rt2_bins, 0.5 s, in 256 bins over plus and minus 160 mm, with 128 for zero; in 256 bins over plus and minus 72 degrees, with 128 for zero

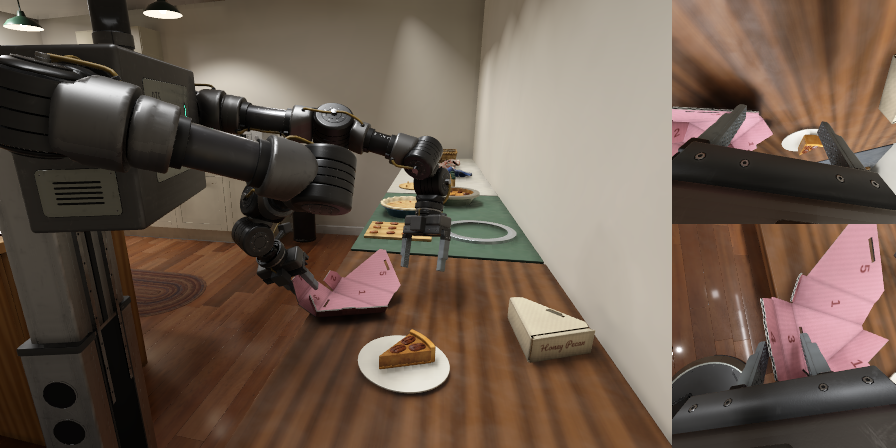R 362 108 907, 49 39 -78, 87 -30 39, 44. L 652 105 957, -19 -38 -90, 59 -78 21, 100. Base. Camera 404 -761 1320, 4 96 -28, 100 -5 -2

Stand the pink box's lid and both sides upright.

0 136 130 116 128 127 128 159 126 128 118 128 128 128 23 128 128 128
